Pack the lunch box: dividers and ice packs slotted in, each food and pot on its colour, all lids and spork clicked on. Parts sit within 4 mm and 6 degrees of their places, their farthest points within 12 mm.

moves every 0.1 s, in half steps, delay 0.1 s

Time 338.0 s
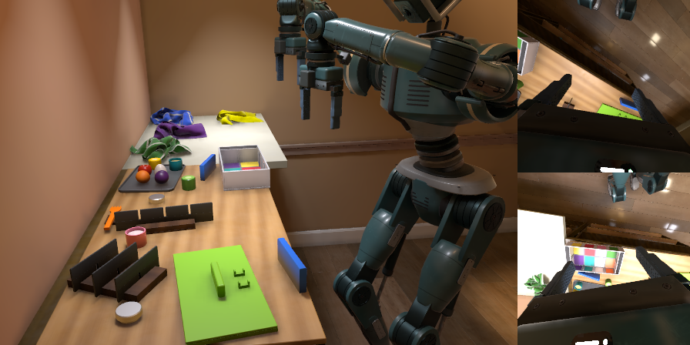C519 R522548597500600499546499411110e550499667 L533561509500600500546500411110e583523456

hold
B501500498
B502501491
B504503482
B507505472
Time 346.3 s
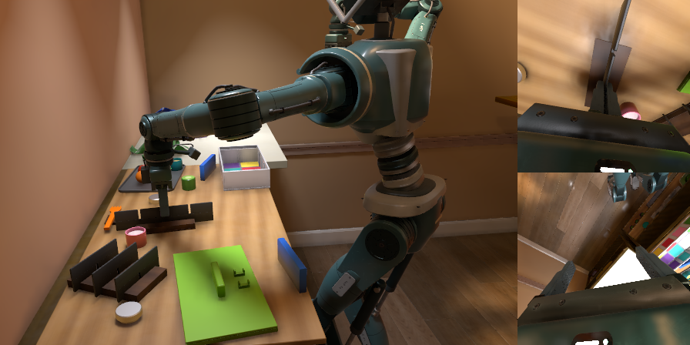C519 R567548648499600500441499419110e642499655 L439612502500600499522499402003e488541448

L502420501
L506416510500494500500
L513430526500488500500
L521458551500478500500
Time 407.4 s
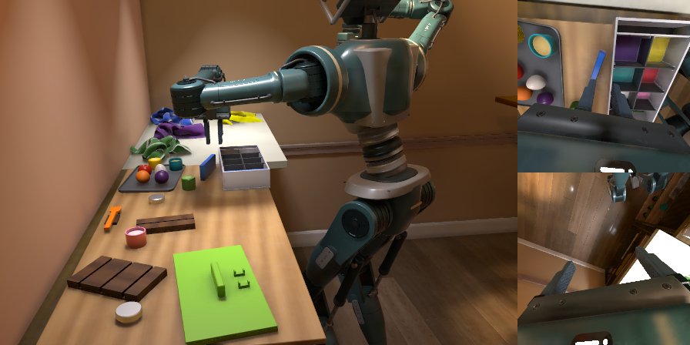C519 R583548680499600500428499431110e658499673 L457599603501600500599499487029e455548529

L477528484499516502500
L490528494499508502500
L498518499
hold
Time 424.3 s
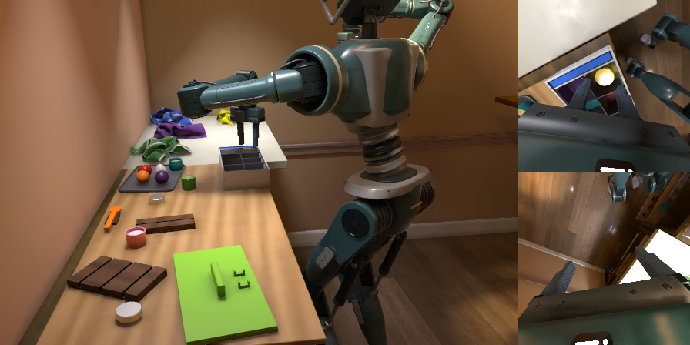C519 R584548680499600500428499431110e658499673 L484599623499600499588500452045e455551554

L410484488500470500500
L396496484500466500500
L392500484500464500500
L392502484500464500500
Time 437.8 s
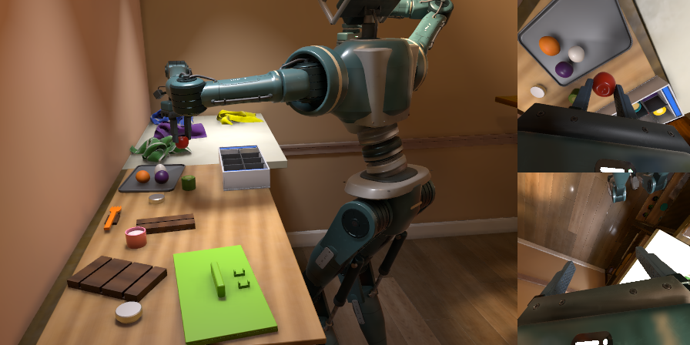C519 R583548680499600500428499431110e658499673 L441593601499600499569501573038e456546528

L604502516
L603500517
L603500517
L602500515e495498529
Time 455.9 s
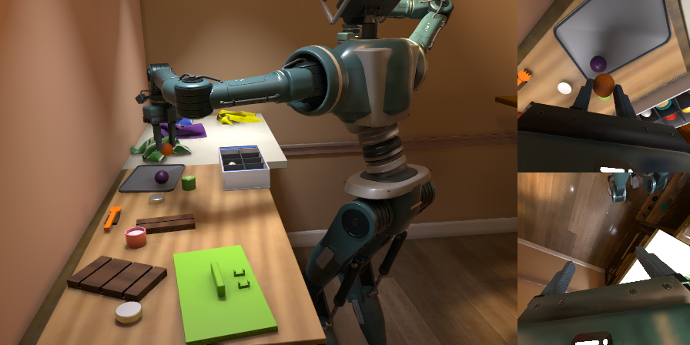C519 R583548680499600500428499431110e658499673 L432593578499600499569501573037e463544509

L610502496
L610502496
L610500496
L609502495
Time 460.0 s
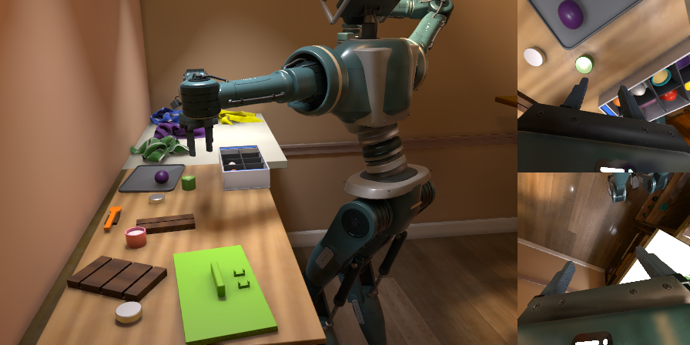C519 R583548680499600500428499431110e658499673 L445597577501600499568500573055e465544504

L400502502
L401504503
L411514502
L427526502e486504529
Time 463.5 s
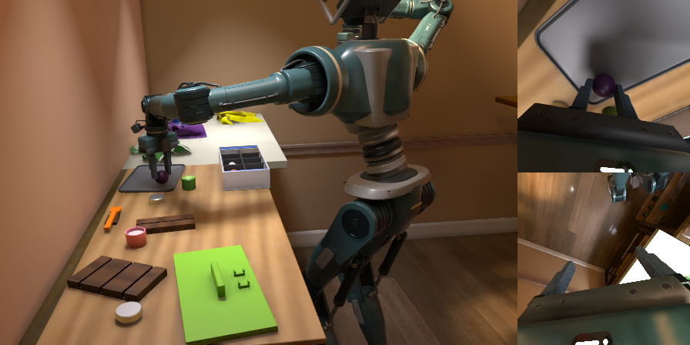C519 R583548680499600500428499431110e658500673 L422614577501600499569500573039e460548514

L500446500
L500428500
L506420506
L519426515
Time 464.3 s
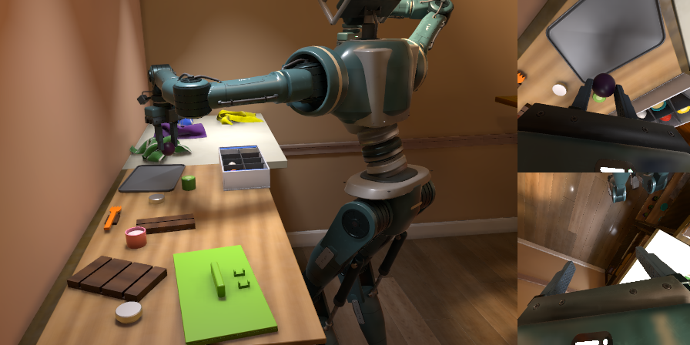C519 R583548680499600500428499431110e658500673 L431594586500600500568500573039e459545518

L579500568e485498542
L578500570
L578502570
L579500568
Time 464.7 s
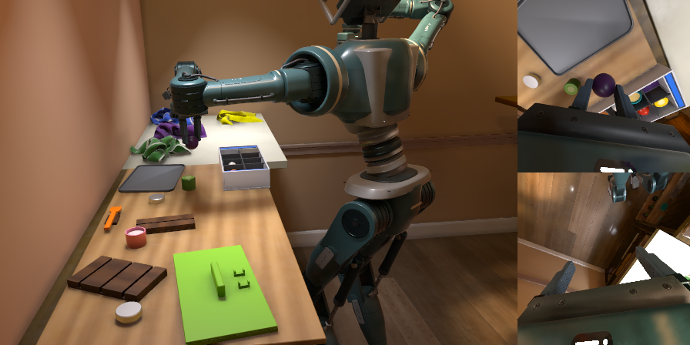C519 R583548680499600500428499431110e658499673 L450594602500600499568500573039e456546528

L579500568
L577500567
L568508562
L558518552
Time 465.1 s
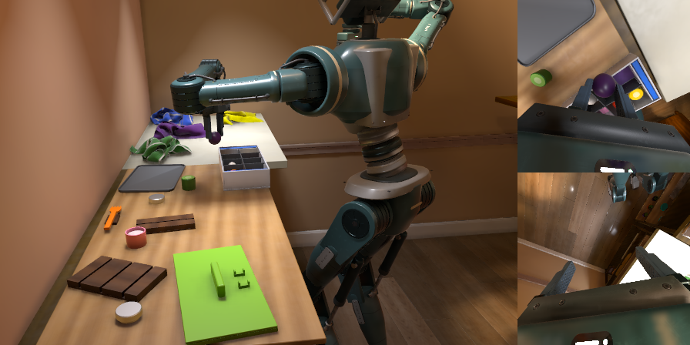C519 R583548680499600500428499431110e658499673 L464594615500600499569500573039e454547543

L538524534
L519522515
L504514505
hold
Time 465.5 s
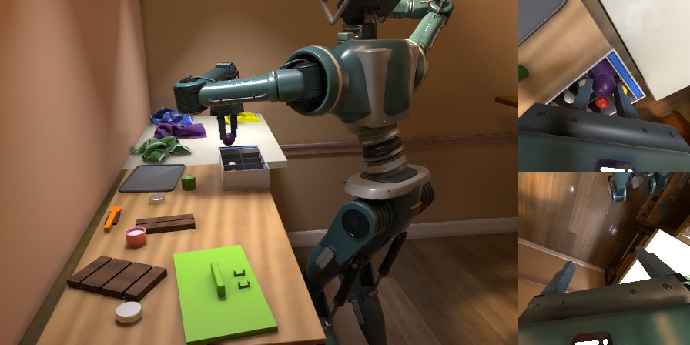C519 R583548680499600500428499431110e658499673 L471598621500600499568500573039e454550549

hold
hold
L500512500
L500526500
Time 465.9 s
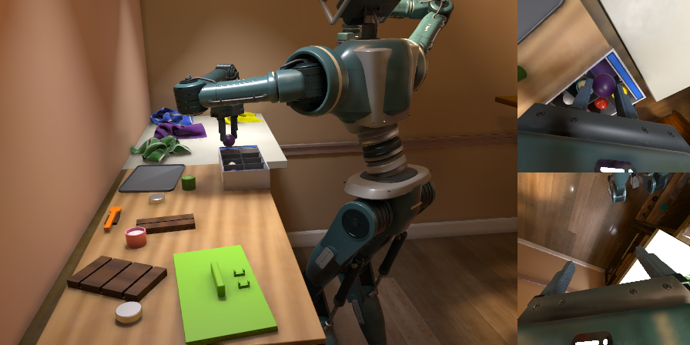C519 R583548680499600500428499431110e658499673 L471600621500600499568500573039e454550548

L501540498
L500546500
L498550499
L500548500e503514499
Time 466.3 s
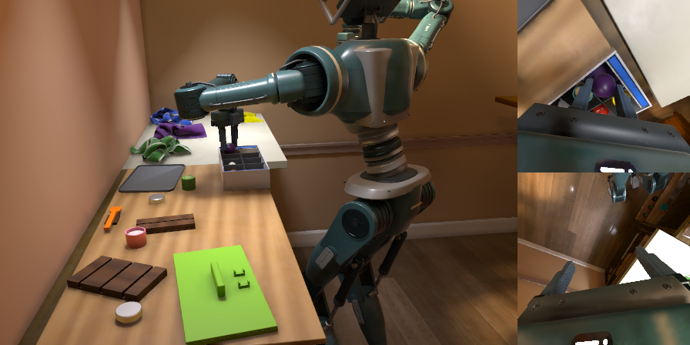C519 R583548680499600500428499431110e658499673 L471609621500600499568500573039e455554548

L500536500e501506498
L500522500
L500510500
hold
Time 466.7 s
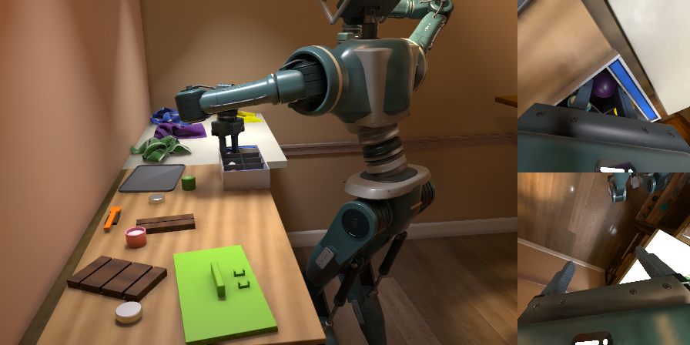C519 R583548680499600500428499431110e658499673 L471615621500600499569500573039e455555548

hold
L500500500500500500505
hold
hold
hold
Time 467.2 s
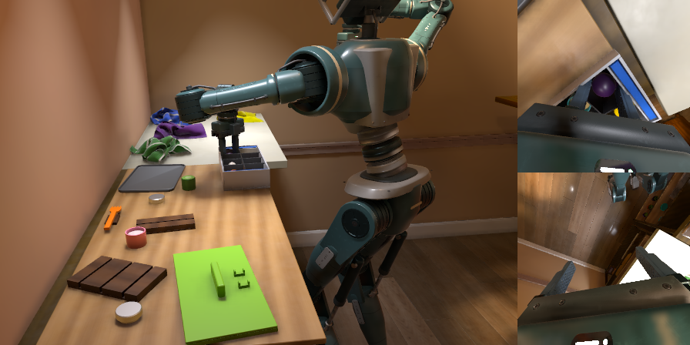C519 R583548680499600500428499431110e658499673 L471615621500600499569500573044e455555548

L500498500
L500492500
L500480500
L500464500
L500448500
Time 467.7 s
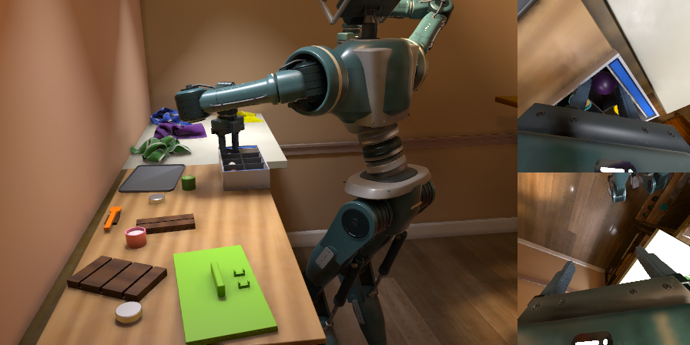C519 R583548680499600500428499431110e658499673 L471609621500600499569500573044e455554548

L500442500
L500444500
L500456500
L501474498
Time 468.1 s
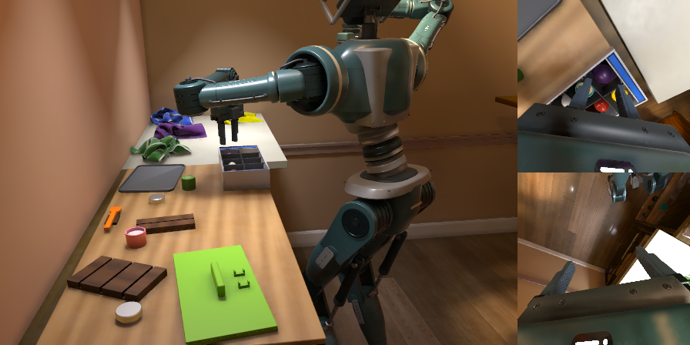C519 R583548680499600500428499431110e658499673 L471598621500600499569500573044e454549548

L500488500
hold
hold
hold
B497502505
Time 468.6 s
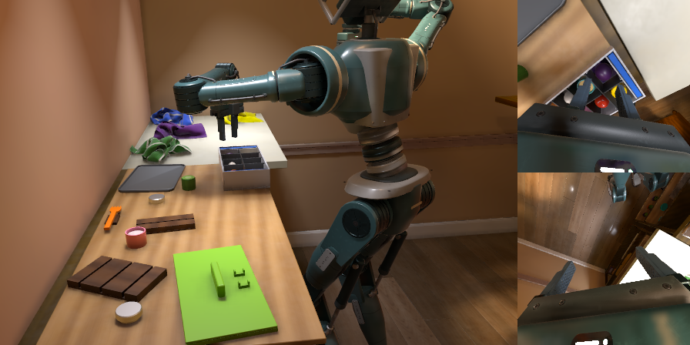C519 R583548680499600500428499431110e658499673 L471597621501600499568500573044e454549548

B490509518
B481517535
B473523548
B469526554
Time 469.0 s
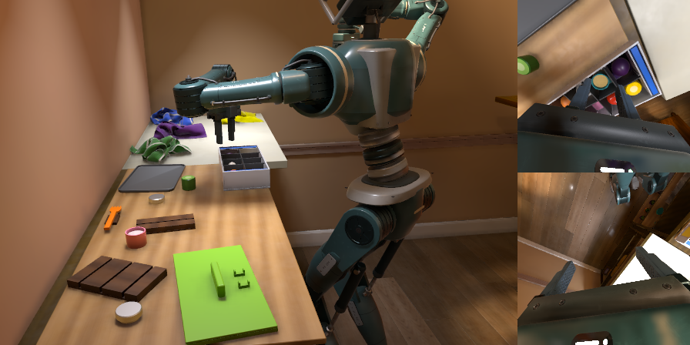C519 R572548668499600500436499424110e650499670 L467598597501600499560500580044e457549528

B471524551
B478519541
L501500503 B488511523
hold
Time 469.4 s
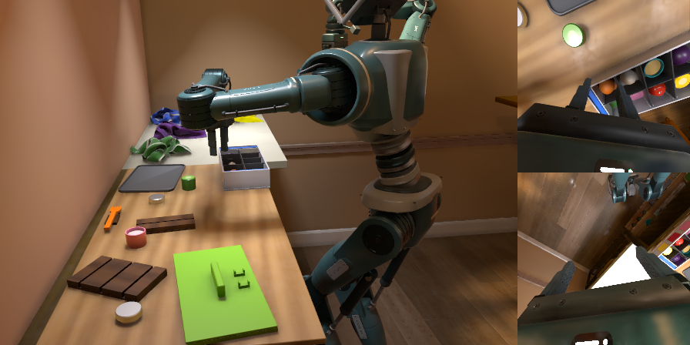C519 R564548656499600500444500417110e639499665 L467597574501600500552500586044e465549500

hold
hold
hold
hold
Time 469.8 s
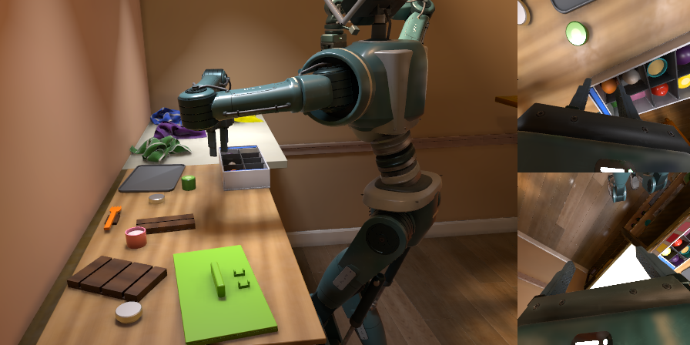C519 R564548657499600500443499418110e639499665 L467598575501600500552500585044e465549501

hold
hold
L486500497500502500510
L470500492500504500500
L443500483500508500500
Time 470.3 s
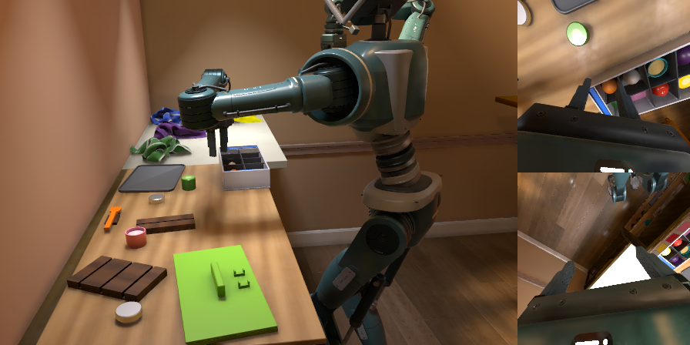C519 R564548657499600500443499418110e639499665 L465598575501600499553500585054e465549500

L421502478500510500500
L412510477500510500500
L420522479499510502500
L446530485499508502500
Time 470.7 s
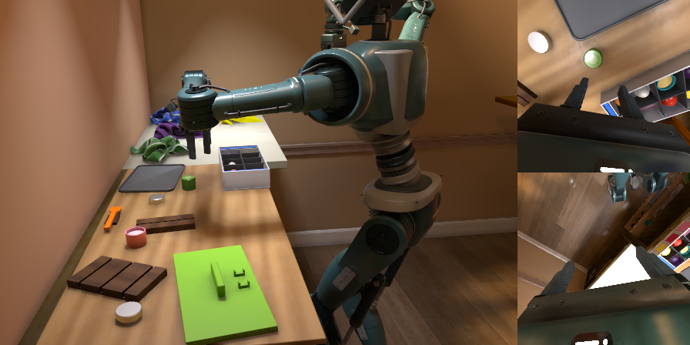C519 R564548657499600500443499418110e639499665 L449599570501600499558500581054e465549498

L476528493
L494516499
hold
L500502500
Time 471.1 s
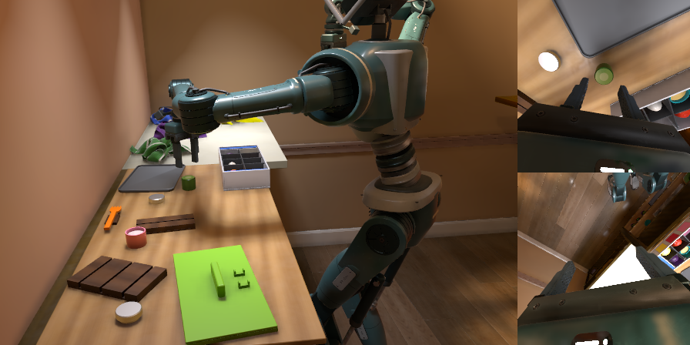C519 R564548657499600500443499418110e639499665 L443604569500600499561501579054e466550498

hold
L500502500
L500510500
L500524500
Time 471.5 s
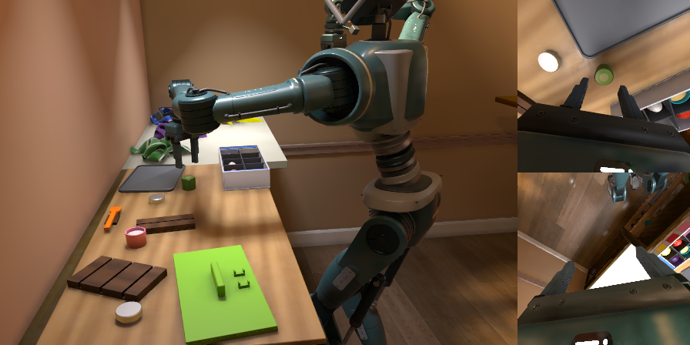C519 R564548657499600500443499418110e639499665 L443604569500600499561501580054e466550498

L500540500
L500550500
L502546501
L502532501
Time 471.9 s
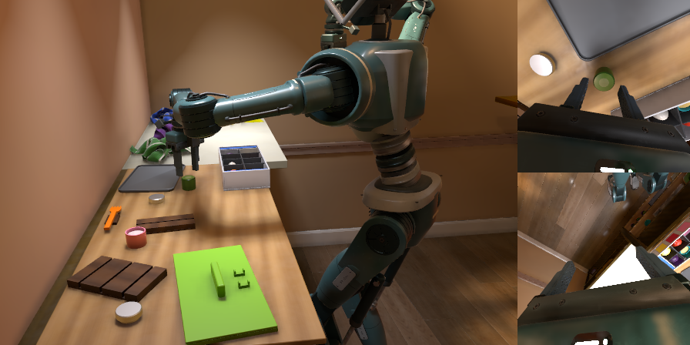C519 R564548657499600500443499418110e639499665 L443614569500600499561501580054e466554498

L500516500502500501500
hold
hold
L500498500500500500497
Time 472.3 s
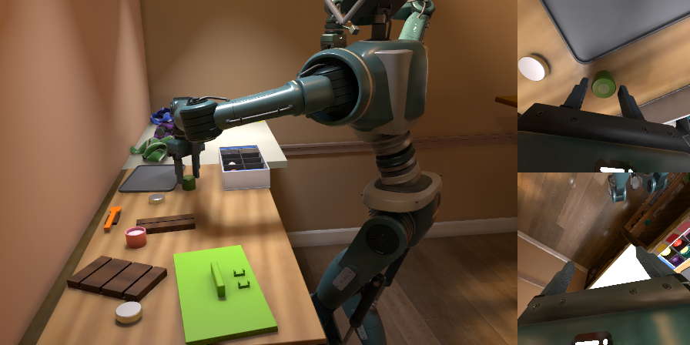C519 R564548657499600500443499418110e639499665 L443616569500600499561500580054e466555498

hold
L500500500
L500500500500500500497
hold
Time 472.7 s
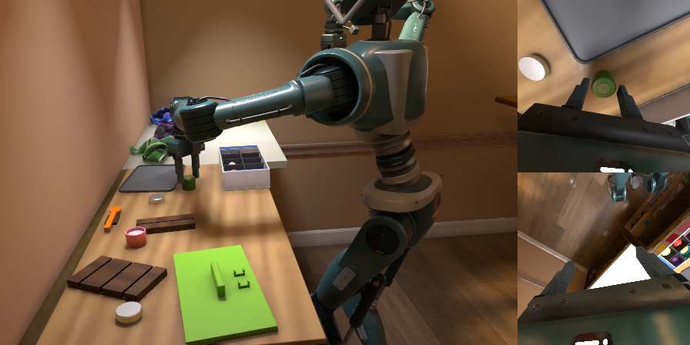C519 R564548657499600500443499418110e639499665 L443616569500600499561500580048e466555498

L500500500500500500497
hold
L500500500500500500497
hold
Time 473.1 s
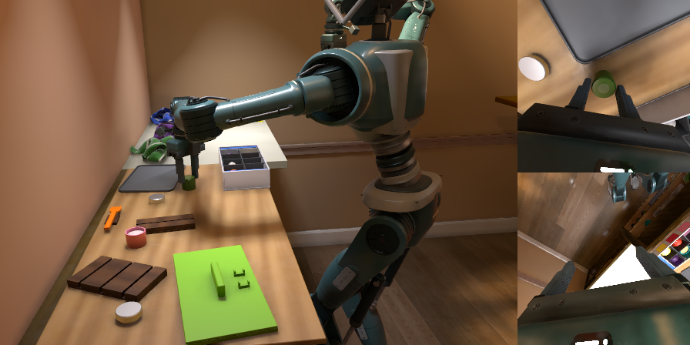C519 R564548657499600500443499418110e639499665 L443616569500600500561500580042e466555498

L500500500500500500497
hold
hold
L500500500500500500497
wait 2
L500490500
L500474500
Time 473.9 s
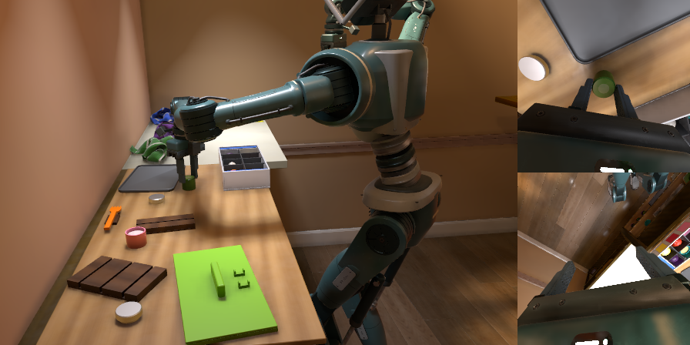C519 R564548657499600500443499418110e639499665 L444615569500600499561500580040e466555498

L500450500
L500430500
L507418500
L517420503
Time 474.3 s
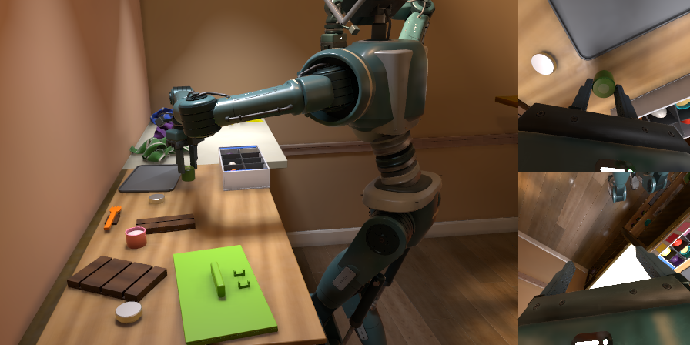C519 R564548657499600500443499418110e639499665 L444604569500600500561500580040e466550497

L542442508498504499500
L566468513
L585488516500506500500e499494502
L596496518500506500500e498494508
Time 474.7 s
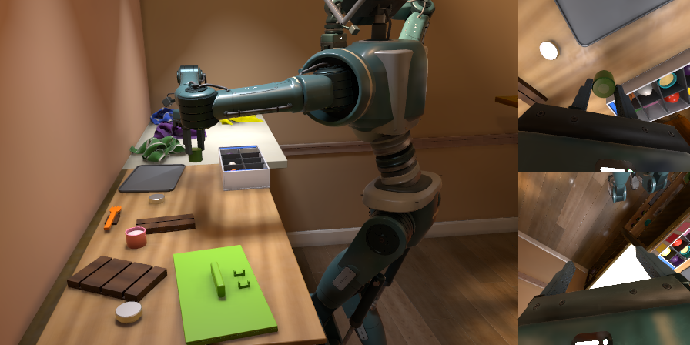C519 R564548657499600500443499418110e639499665 L457593571500600499563501578040e465547498

L600500518500506500500
L599502520500506500500
L599502520499506497500
L597502519499506497500
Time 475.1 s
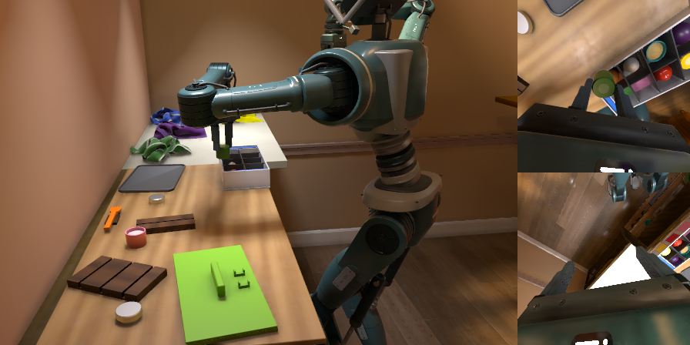C519 R564548657499600500443499418110e639499665 L475593575499600499566501575040e465547503

L590508517
L575518513500504500500
L546522508
L520522505501502498500
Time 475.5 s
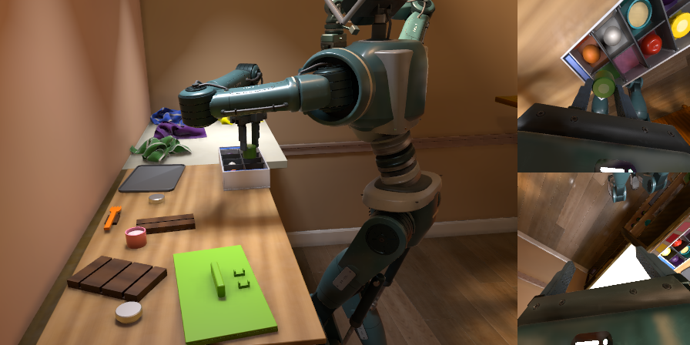C519 R564548657499600500443499418110e639499665 L493596578499600499568501573040e464550510

L506514501
hold
hold
hold
hold
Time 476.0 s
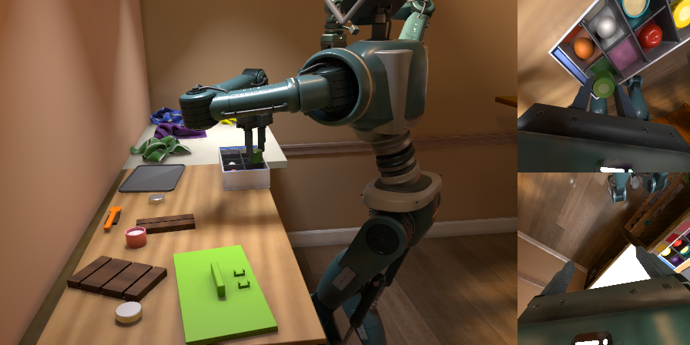C519 R564548657499600500443499418110e639499665 L494598578500600500569500573040e464551510

hold
L499500502
hold
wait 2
L500512500
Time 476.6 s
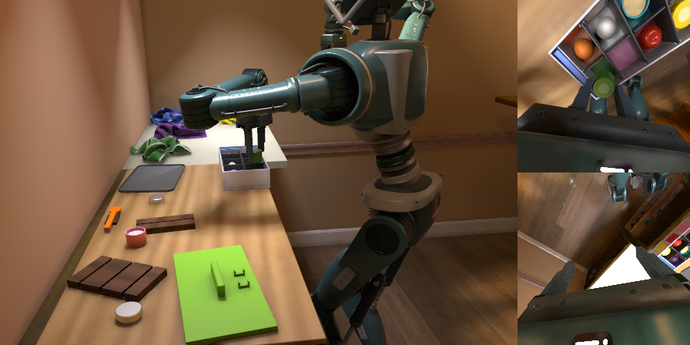C519 R564548657499600500443499418110e639499665 L494598579500600500569500573040e464551510

L500526500
L500540500
L498548499
L500550500
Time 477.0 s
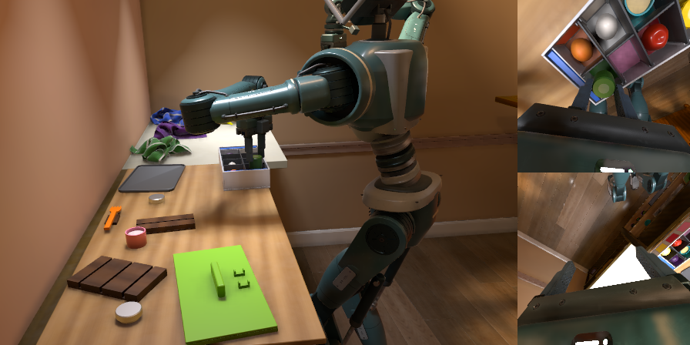C519 R564548657499600500443499418110e639499665 L494607578500600499569500573040e465555510

L501546498
L500536500
L500524500
hold
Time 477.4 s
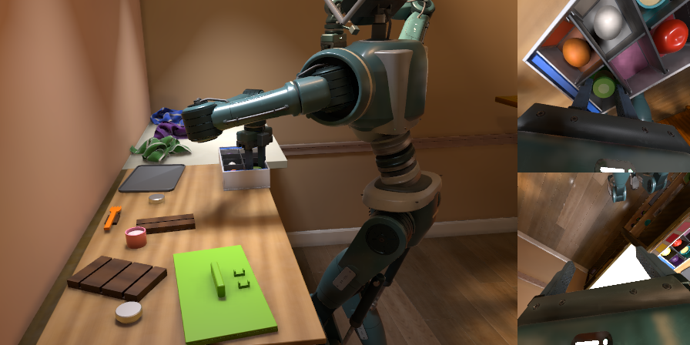C519 R564548657499600500443499418110e639499665 L494614578500600499569500573040e466558509

L500502500
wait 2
L500500500500500500504
hold
L500492500
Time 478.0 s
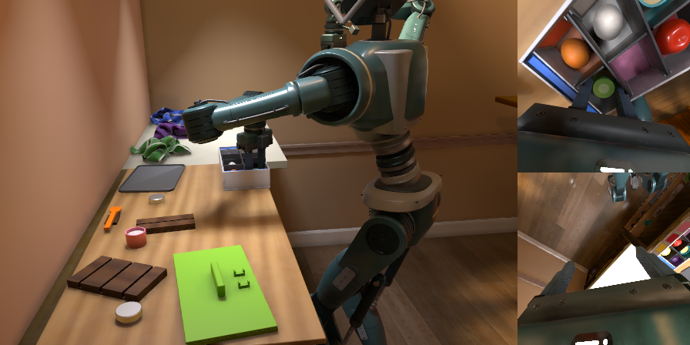C519 R564548657499600500443499418110e639499665 L494614578500600499569500573044e466559509

L500482500
L501460498
L499436497e494464503
L490430485
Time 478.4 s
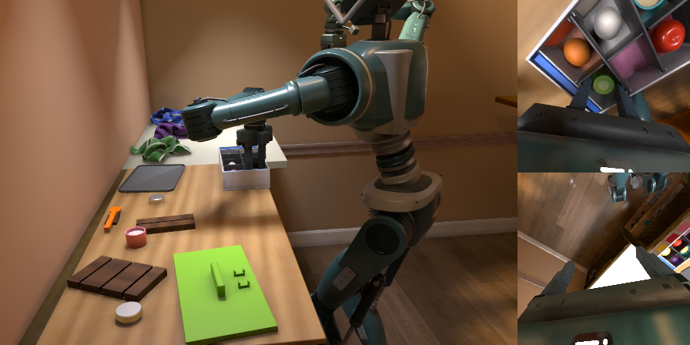C519 R564548657499600500443499418110e639499665 L494606578500600500569500573044e465554510

L478442466
L465464445500500500512
L450484426
L443498414
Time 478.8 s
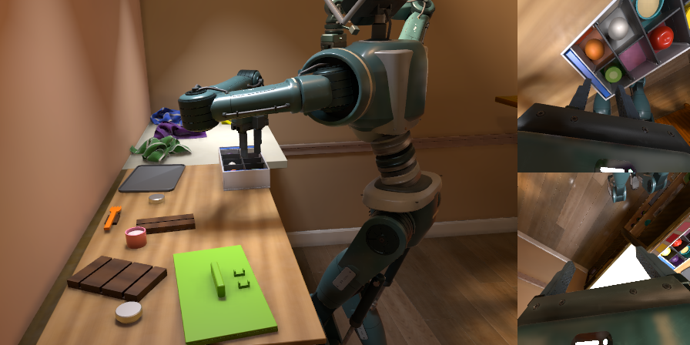C519 R564548657499600500443499418110e639499665 L488597570500600500569500573053e466549496

L441502411
L441500411
L441500411
L440500412
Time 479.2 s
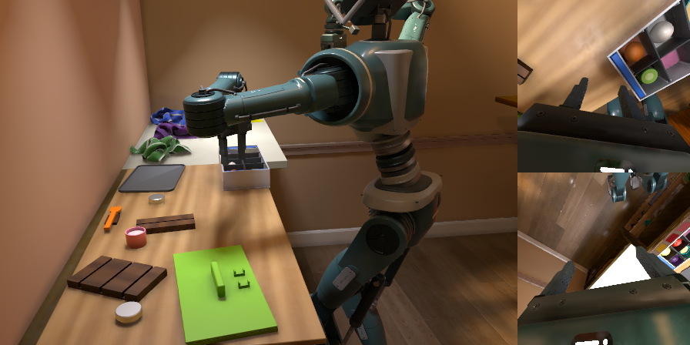C519 R564548657499600500443499418110e639499665 L475597551500600500569500573056e475547473

L440500412
L441500413
L442500412
L441500411
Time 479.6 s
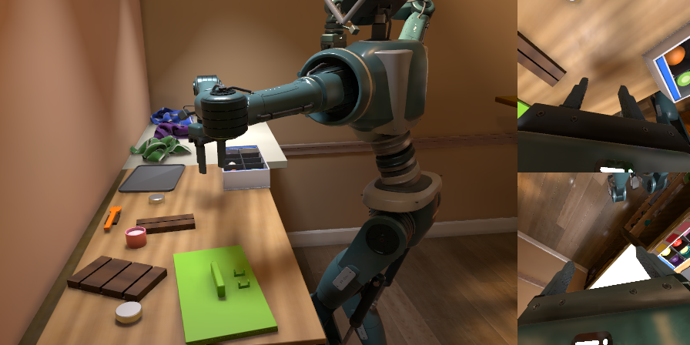C519 R564548657499600500443499418110e639499665 L461597529500600500569500573056e486543459

L440500412
L440500412
L440500412
L441500411
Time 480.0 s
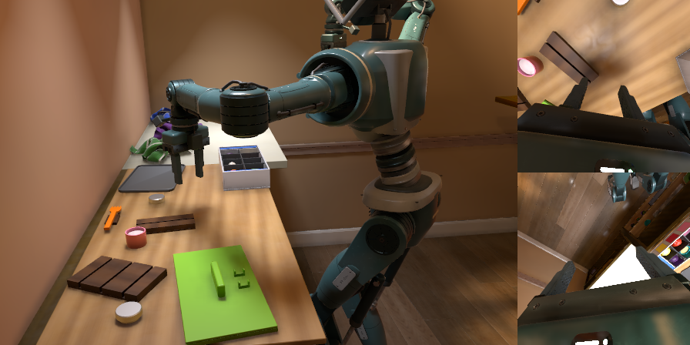C519 R564548657499600500443499418110e639499665 L450597513501600500568500573056e495541452

L441500411
L440500412
L440500412
L444506417
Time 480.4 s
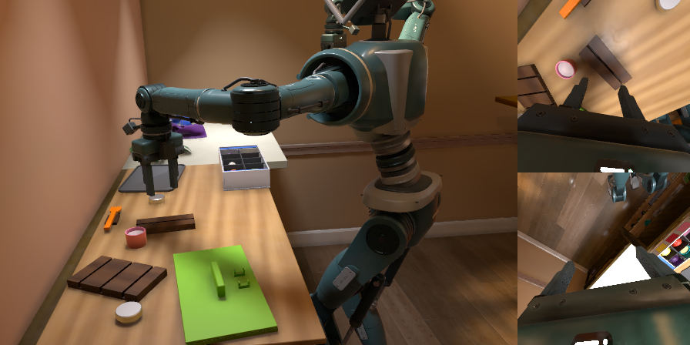C519 R564548657499600500443499418110e639499665 L435597491501600500568499573056e497540450

L450518426
L462526446
L479530472
L493522492
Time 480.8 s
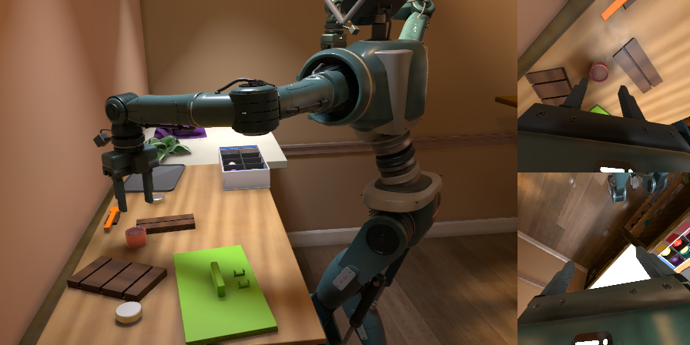C519 R564548657499600500443499418110e639499665 L427602479501600500569500573056e496540451

L498510499
hold
hold
hold
hold
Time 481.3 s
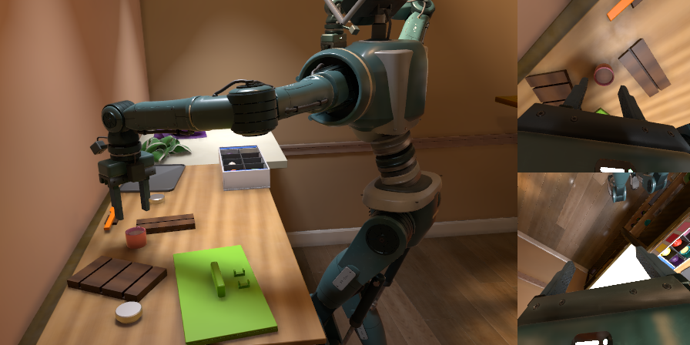C519 R564548657499600500443499418110e639499665 L427603479500600500569500573056e496540451

L502512501
L502524501
L500540500
L500550500
